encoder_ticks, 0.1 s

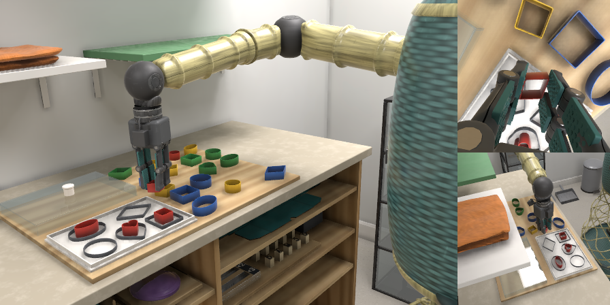R joints 98 23 81 99 -84 -83 -22, 712 61 83, -1 -1 -100, -99 -14 1, 26. Torso joints 563. Camera 47 834 469, 49 -82 -31, -86 -50 -4
3160,2307,2966,3178,1098,1102,1794,26,563

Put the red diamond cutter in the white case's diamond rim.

3152,2250,2973,3122,1096,1101,1680,22,563
